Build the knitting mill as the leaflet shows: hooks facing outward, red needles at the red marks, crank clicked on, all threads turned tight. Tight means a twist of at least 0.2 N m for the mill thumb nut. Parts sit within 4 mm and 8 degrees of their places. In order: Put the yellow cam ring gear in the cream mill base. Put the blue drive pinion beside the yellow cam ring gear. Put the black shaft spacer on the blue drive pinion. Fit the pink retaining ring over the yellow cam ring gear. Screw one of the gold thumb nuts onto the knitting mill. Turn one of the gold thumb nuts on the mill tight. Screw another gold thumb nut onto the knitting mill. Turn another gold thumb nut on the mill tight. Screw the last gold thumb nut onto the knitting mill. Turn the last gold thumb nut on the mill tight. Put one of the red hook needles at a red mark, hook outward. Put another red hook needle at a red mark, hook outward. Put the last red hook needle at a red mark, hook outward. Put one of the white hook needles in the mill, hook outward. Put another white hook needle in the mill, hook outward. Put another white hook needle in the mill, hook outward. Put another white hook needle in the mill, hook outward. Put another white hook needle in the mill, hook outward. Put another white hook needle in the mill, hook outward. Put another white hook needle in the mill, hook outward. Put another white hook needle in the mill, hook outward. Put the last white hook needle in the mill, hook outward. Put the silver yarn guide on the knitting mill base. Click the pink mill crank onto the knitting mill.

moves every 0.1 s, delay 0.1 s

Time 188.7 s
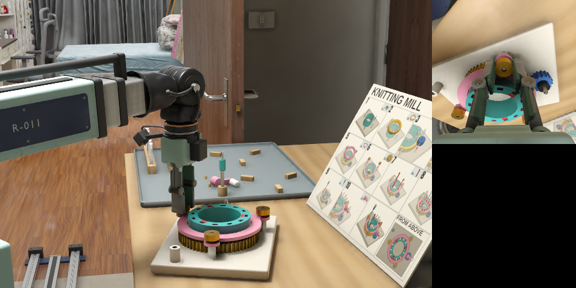C514 R484603543500600500554500584024e466547525

R500500500500564500500
R501500501500564500500
R501500501500564500500
R501500501500564500500
R501500501500564500500
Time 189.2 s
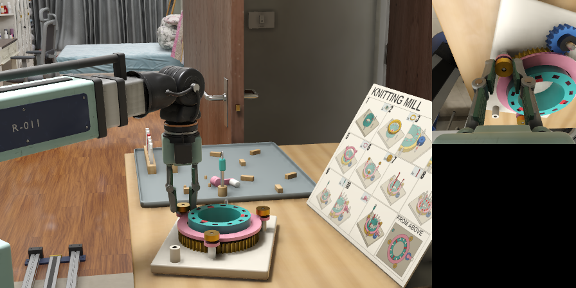C514 R484603543500600500600500504024e466547525

R501500501500564500500
R501500501500564500500
R501500501500564500500
R501500500500564500500
R501500500500564499500
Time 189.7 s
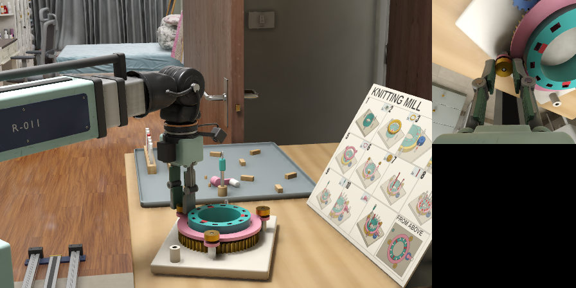C514 R484603543500600500560500420024e466547526

R501500500500564499500
R501500500500564500500
R501500500500564500500
R501500500500564500500
R501500500499564500500
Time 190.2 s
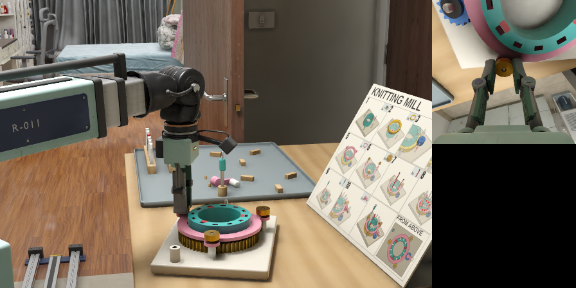C514 R484603543500600500469500405024e466547526

R501500500499564500500
R501500500500562500500
R501500500500551500500
R501500500500539500500
R501500500500530500500
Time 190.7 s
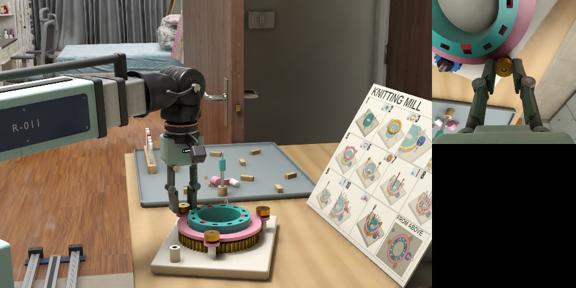C514 R484603543500600500406500467024e466547526

R501500500500526500500
R501500500500525500500
R501500500500524500500
R501500500500517500500
hold
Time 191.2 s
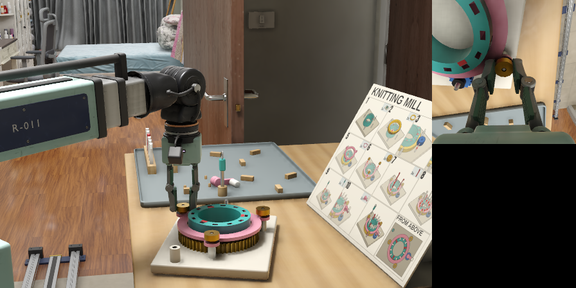C514 R484603543500600500400500507024e466547526

hold
hold
hold
R501500500500501500510
R501500500500501500507
hold
